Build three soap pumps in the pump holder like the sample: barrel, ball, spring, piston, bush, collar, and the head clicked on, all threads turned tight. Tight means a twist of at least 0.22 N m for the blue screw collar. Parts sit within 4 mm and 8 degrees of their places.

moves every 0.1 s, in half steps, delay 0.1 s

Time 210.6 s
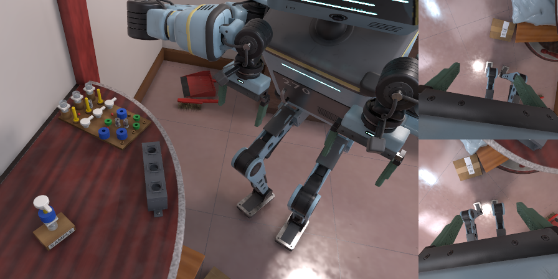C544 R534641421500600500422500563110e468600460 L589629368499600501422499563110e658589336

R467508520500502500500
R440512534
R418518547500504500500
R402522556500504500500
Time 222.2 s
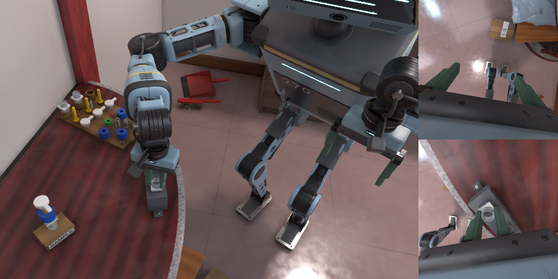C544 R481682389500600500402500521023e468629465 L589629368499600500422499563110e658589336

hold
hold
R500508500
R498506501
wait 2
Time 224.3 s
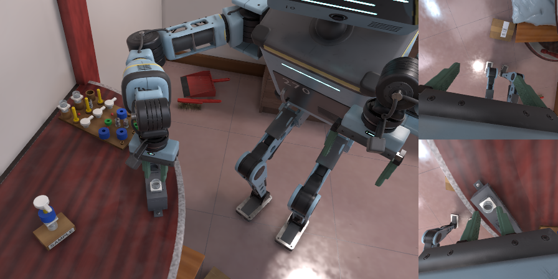C544 R481671389501600500402501521033e467625465 L589629368500600501422499563110e658589336

R439454569500528500500e476472570
R426490585499534498500e478490586
R422514591502534499500
R420520592502534499500
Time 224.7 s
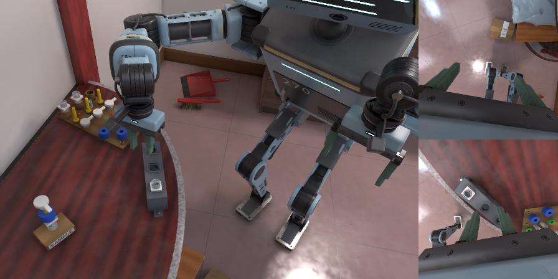C544 R469661403500600499408500539036e462619479 L589629368499600501422499563110e658589336

R422520591500536500500
R420518592500536500500
R420518592500534500500
R419518590500534500500e509488576
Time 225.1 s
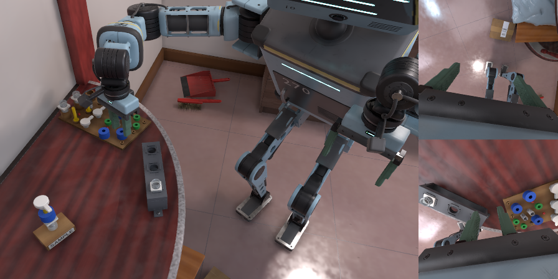C544 R451665423501600500422501562036e461620500 L589629368499600501422499563110e658589336

R419520590500536500500
R421518589501534502500
R420518592503534501500
R422518591502536499500
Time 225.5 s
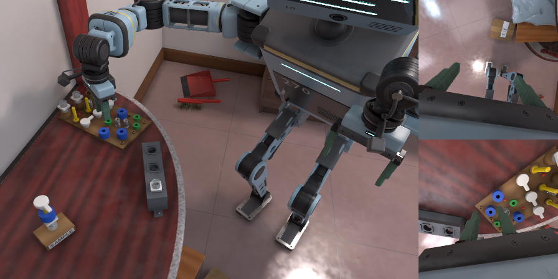C544 R433669444500600499441501581036e464618515 L589629368499600501422499563110e658589336

R421520589500536500500
R419518590501534502500
R421518589501534502500
R425516583501532502500
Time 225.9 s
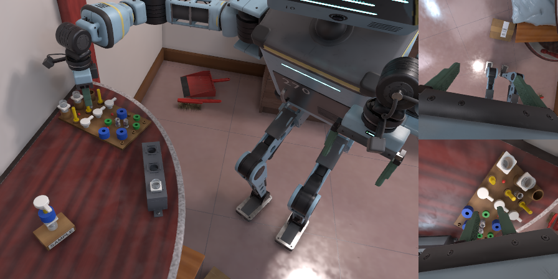C544 R416673464501600500465500594036e466618523 L589629368499600500422499563110e658589336

R440514571501526502500e497496499
R458510547500518500500
R477504524500510500500
R492502507
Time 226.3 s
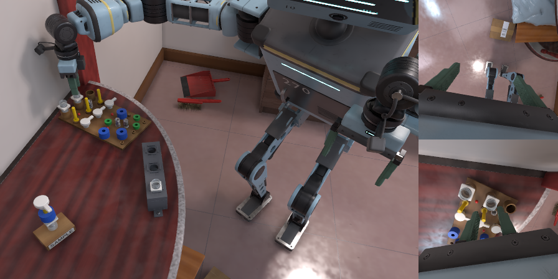C544 R402676479501600499485501599036e466618523 L589629368499600500422499563110e658589336

R498500501501500502500
hold
hold
R502508499
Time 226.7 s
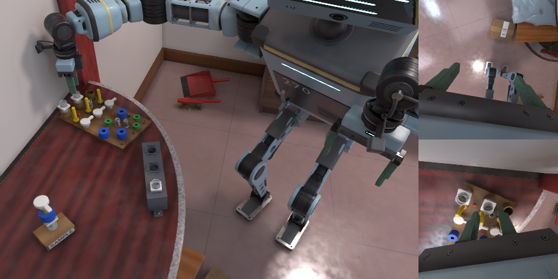C544 R401677480500600500486500599036e466618523 L589629368499600501422499563110e658589336

R502518499
R502526499
R502530499
R502526499
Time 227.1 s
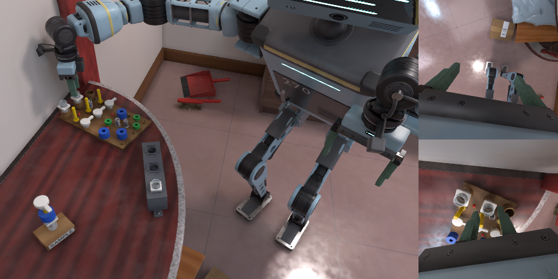C544 R402680480500600500486500599036e466619523 L589629368499600500422499563110e658589336

R500518500
hold
hold
R500500500500500500484
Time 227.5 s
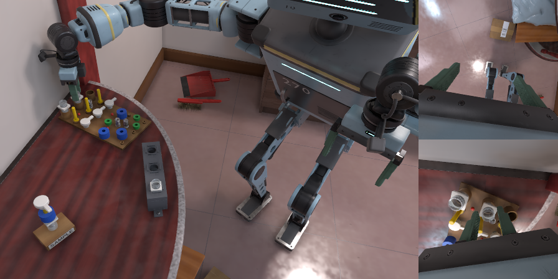C544 R402684480500600500486500599036e466620522 L589629368499600500422499563110e658589336

hold
hold
hold
hold
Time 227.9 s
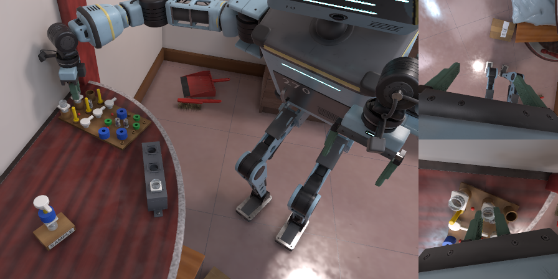C544 R402684480500600500486500599023e466620522 L589629368499600500422499563110e658589336

hold
R500484500
R499462498
R501430497
R506408493
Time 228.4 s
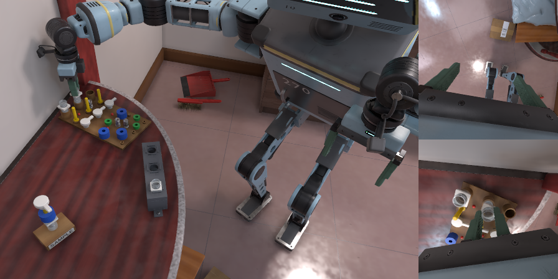C544 R402678480500600500486500599023e466619523 L589629368500600500422499563110e658589336

R527410475500494500500
R551430450500486500500
R572466431500480500500
R583496420500478500500e500498500
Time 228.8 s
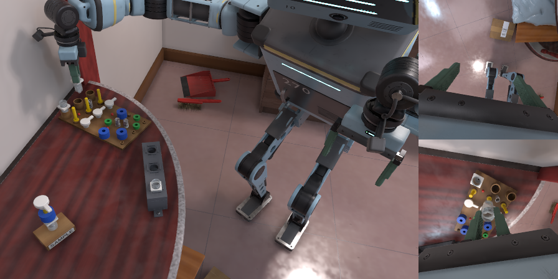C544 R410661472500600500479500598023e466615524 L589629368500600500422499563110e658589336

R587512416501478497500e496500489
R587514414499478498500e491504478
R588514414499476498500e490512469
R587512416499476498500e488508464
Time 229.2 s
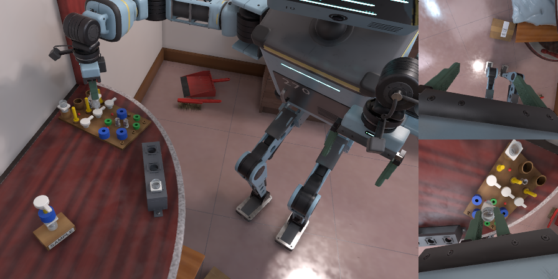C544 R426662456500600500465500594023e466615522 L589629368500600501422499563110e658590336

R587514414499478498500e487508456
R587512414499478498500e487516445
R585512417500476500500e488516438
R585514417500476500500
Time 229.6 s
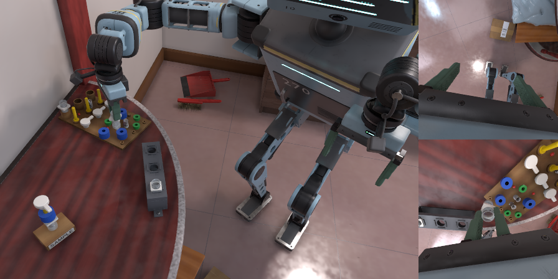C544 R446665437500600500449500586023e463618512 L589629368499600500422499563110e658589336

R585512415497478499500
R584512418499478498500
R583510420500478500500
R575510428500480500500e505508421
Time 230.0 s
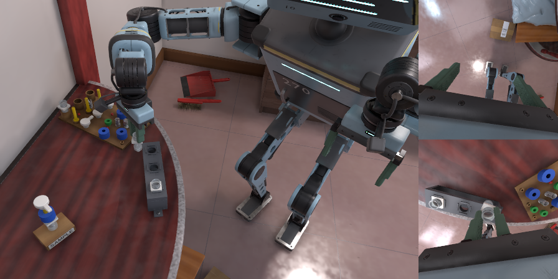C544 R467668416500600500433500574023e461622495 L589629368500600500422499563110e658589336

R554508446500486500500
R532504468498492501500
R516502485497496499500
hold
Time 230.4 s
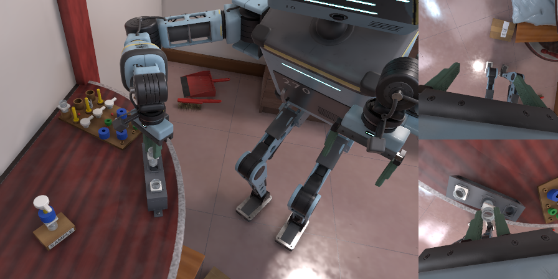C544 R477670406500600500426500567023e462624481 L589629368500600500422499563110e658589336

hold
hold
R498514501
R498526501
R499526503
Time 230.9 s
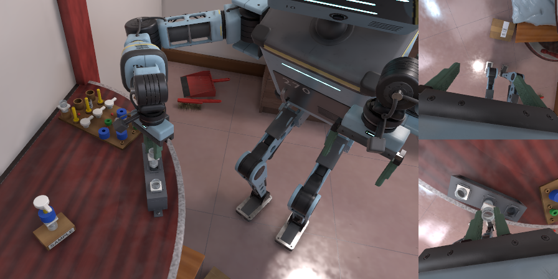C544 R477671406500600500426500567023e463624481 L589629368499600500422499563110e658589336

R499518503
R500508500
hold
hold
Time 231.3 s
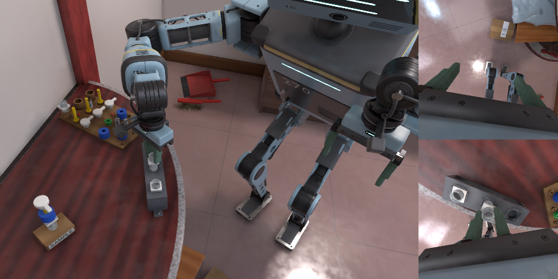C544 R477675406500600500426500567023e463626482 L589629368499600500422499563110e658589336

hold
R500512500501500502500
R502524499
R502530499
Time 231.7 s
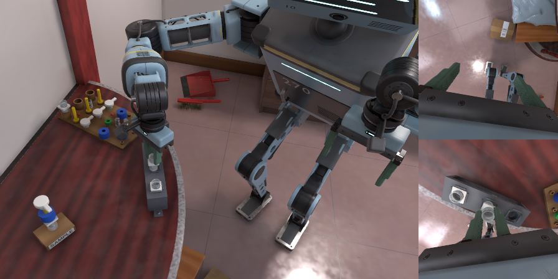C544 R477677406499600500426500567023e463627482 L589629368499600500422499563110e658589336

R500528500
R500522500
R500516500
hold
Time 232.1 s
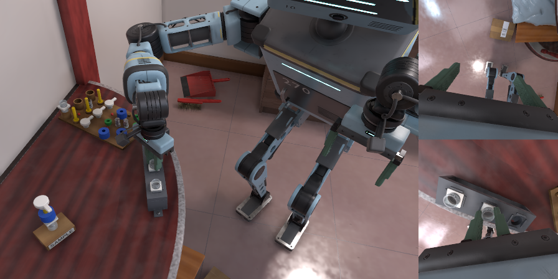C544 R477682406499600500426500567023e463629482 L589629368499600500422499563110e658589336

R500502500
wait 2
R500502500500500500510
hold
R500502500
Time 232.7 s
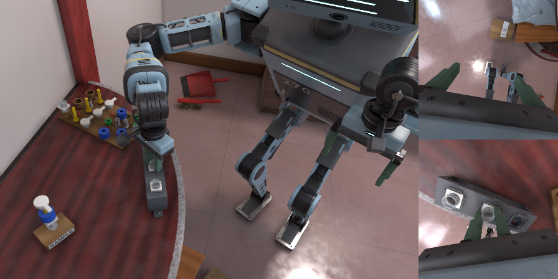C544 R477683406499600500426499567032e463630482 L589629368499600500422499563110e658589336

hold
R500492500
R500478500
R498452501e495474498
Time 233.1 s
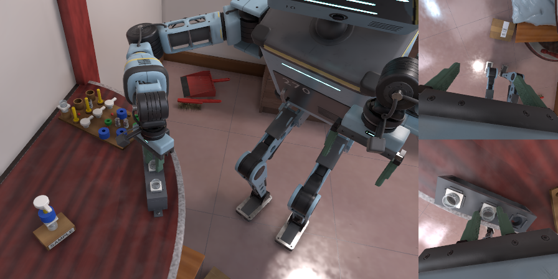C544 R477682406499600500426500567033e463630482 L589629368499600501422499563110e658589336

R495424504e493462498
R476416516501508502503e492462512
R448434538500520500500e491468538
R425464555500528500500e492480561
